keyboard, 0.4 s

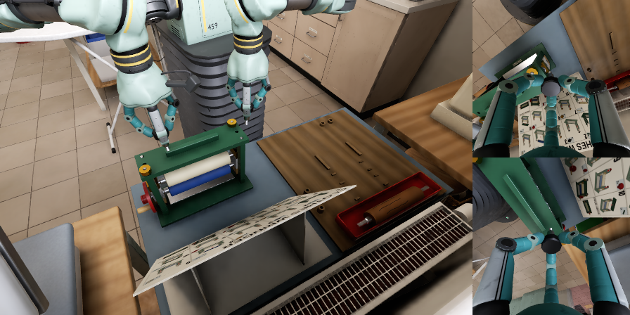R -167 340 374, 1 100 1, -57 1 -82, 28, tips 0 -22 146, 19 11 146, -20 11 146. L 21 375 503, 1 100 1, 90 -1 43, 28, tips 0 21 146, 19 -11 146, -19 -11 146. Base. Camera 1369, -2 75 66, 100 2 0

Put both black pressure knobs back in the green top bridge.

R> a44 f25 s3 q28 x15 L> a18 r9 s12 q8 x15
